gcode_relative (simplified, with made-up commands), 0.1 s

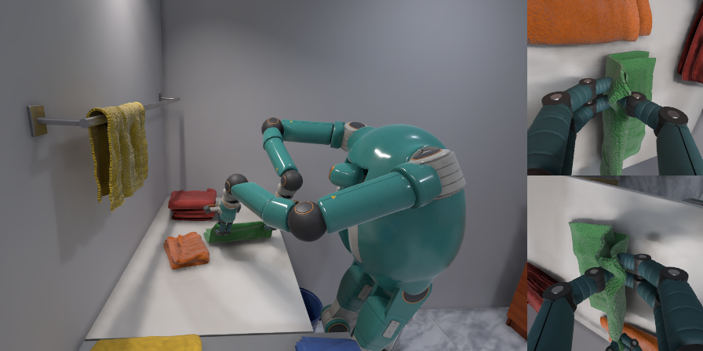R 362 -147 857, 23 -41 -88, -20 87 -45, 0, tips 0 -7 143, 12 9 145, -12 9 146. L 544 -105 858, 22 -44 -87, 19 -86 48, 0, tips 0 8 144, 12 -9 145, -12 -9 146. Base. Camera 519 855 1356, -12 -95 -29, -99 10 6

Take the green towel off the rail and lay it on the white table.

T1 G91 G1 X-2.4 Y8.7 Z-6.5
T2 G91 G1 X-2.1 Y8.2 Z-6.5
